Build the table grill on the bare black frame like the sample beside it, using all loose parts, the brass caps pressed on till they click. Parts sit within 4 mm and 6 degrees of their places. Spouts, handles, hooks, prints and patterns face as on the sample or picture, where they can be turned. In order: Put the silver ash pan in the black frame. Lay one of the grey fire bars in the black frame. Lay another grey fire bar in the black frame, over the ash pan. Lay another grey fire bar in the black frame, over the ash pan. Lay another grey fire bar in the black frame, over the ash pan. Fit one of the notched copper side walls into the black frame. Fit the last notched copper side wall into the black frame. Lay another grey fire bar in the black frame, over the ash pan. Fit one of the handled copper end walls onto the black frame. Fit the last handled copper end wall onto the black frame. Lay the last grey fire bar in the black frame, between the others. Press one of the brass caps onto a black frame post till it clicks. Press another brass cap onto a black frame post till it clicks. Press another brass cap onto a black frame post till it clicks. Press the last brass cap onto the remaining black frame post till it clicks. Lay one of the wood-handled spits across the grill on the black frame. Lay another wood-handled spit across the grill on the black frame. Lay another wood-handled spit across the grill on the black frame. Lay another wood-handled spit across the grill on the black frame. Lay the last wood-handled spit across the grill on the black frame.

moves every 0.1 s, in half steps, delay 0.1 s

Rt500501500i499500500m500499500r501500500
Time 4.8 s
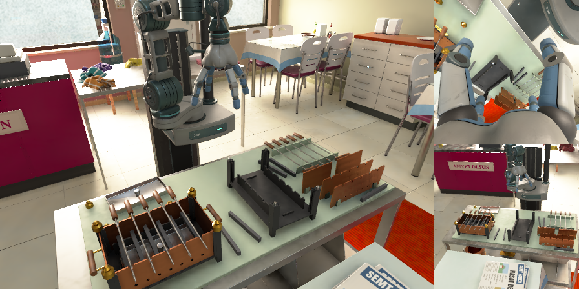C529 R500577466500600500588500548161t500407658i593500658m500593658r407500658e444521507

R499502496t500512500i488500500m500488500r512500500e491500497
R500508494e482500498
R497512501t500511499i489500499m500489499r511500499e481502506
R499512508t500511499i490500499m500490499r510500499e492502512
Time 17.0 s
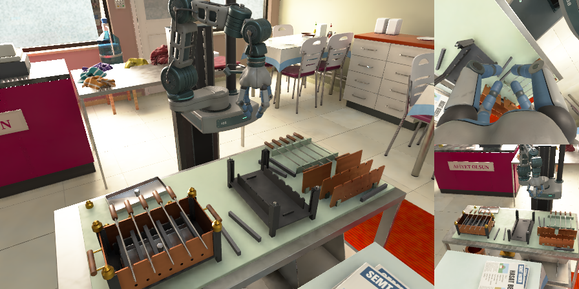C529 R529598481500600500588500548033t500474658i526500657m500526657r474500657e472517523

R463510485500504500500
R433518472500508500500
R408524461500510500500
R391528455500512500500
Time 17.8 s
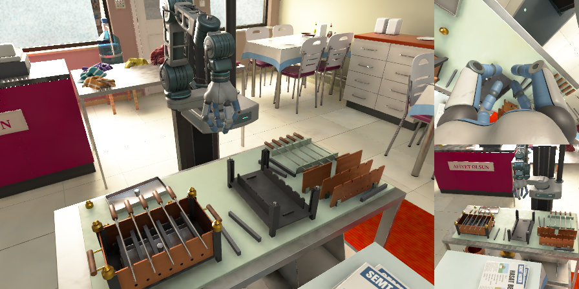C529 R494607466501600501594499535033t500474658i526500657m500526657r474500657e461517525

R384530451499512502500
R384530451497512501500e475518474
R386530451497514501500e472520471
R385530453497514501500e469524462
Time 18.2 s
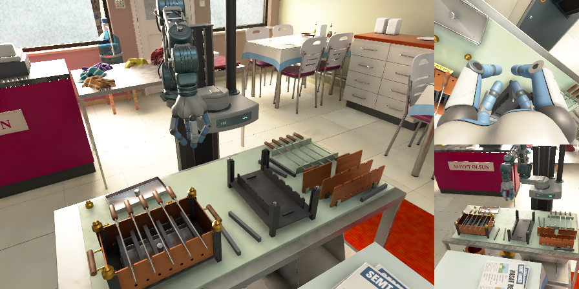C529 R468614456500600501597499526033t500474658i526500657m500526657r474500657e456520520

R386530450499514502500
R384532449499514502500
R386532450497514501500
R395534455497512501500
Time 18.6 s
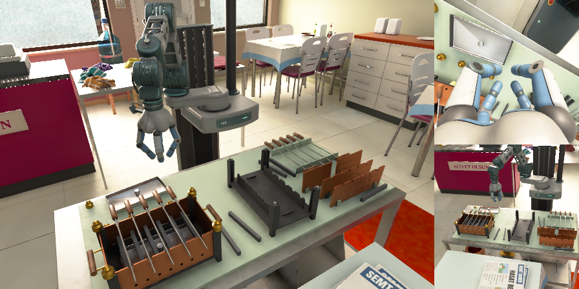C529 R443620445500600501599500516033t500474658i526500657m500526657r474500657e448526509

R409536462499510502500
R443538474499506502500
R476538485
R496526494497502501500
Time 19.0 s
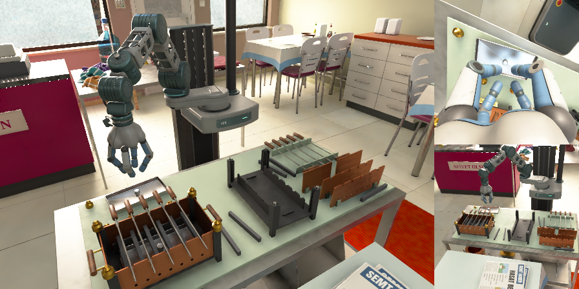C529 R427629439500600501600499510033t500474658i526500657m500526657r474500657e442533501

R501512498
hold
hold
hold
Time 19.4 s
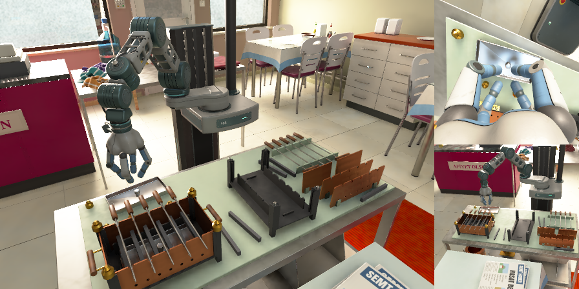C529 R427631438500600500600500509033t500474658i526500657m500526657r474500657e442533501

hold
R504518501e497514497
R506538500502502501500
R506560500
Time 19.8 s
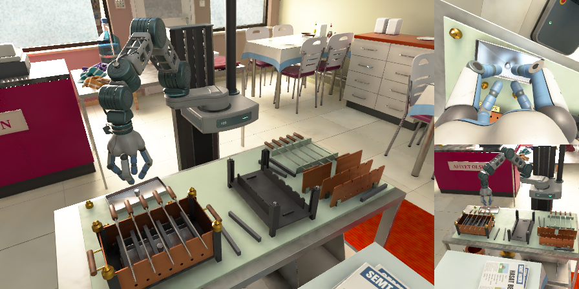C529 R427635438500600500600500508033t500474658i526500657m500526657r474500657e441535500

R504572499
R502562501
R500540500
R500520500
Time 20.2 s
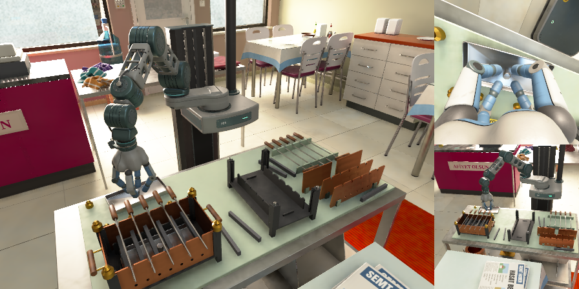C529 R428647438500600501600500508033t500474658i526500657m500526657r474500658e441540495

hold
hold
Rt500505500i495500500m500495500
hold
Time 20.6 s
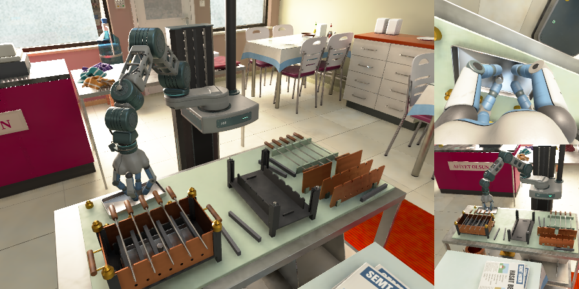C529 R428648438500600500600500508031t500475658i525500657m500525657r472500658e441541495

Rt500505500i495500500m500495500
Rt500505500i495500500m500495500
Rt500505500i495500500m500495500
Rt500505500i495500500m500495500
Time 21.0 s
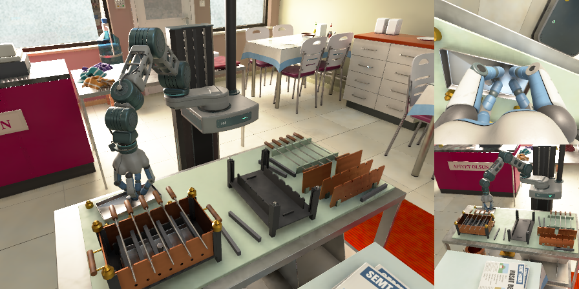C529 R428648438500600501600500508017t500482658i518500657m500519658r474500658e441541495

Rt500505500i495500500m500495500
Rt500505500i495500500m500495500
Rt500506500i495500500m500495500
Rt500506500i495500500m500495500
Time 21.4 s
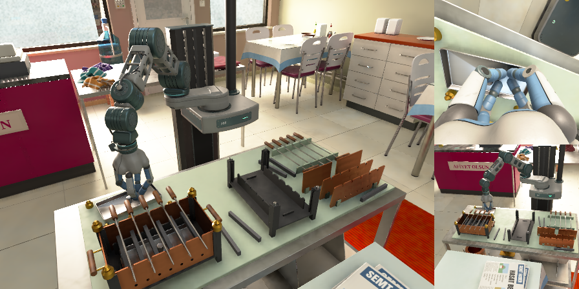C529 R428648438500600500600500508006t500488658i513500658m500513658r474500658e441541495

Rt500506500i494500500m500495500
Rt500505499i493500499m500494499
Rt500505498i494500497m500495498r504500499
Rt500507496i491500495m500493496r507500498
